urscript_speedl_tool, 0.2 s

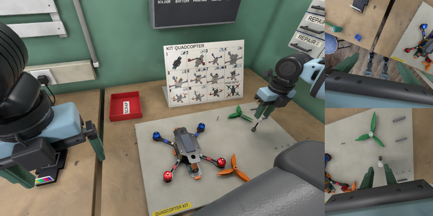R 391 433 426, -1 100 0, 98 1 21, 30. L -176 272 135, 0 100 0, 91 0 42, 110. Base. Head -25 43. Camera 1369, 0 68 73, 100 0 0

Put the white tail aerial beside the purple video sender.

speedl(in_tool([0.001, 0.025, 0.011, 0.00, 0.00, 0.00]), a=5) # right
rq_move(186) # right
speedl(in_tool([0.000, 0.000, 0.000, 0.00, 0.00, 0.00]), a=5) # left
rq_move(0) # left
set_base([0.000, 0.000, 0.00])
set_head([0.00, 0.00])
